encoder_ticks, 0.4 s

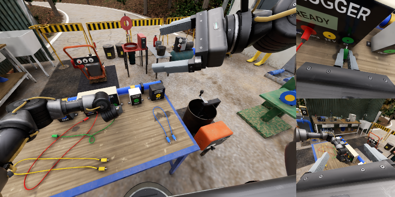R joints 102 45 -39 143 -63 1 -61, 390 -77 546, 41 87 -28, 87 -29 39, 110. L joints 74 22 -97 97 -66 -59 -13, 628 158 52, 69 9 -72, 18 -98 5, 13. Torso joints 742. Base. Head -7 45. Camera 131 -11 640, 70 -9 -71, -13 -99 0
3207,2564,1604,3673,1332,2058,1348,110,2894,2302,948,3147,1293,1378,1899,13,742,0,0,2048,1964,2561

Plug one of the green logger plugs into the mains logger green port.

3207,2564,1604,3673,1332,2058,1348,110,2923,2280,992,3074,1209,1531,1885,0,742,0,0,2048,1964,2561
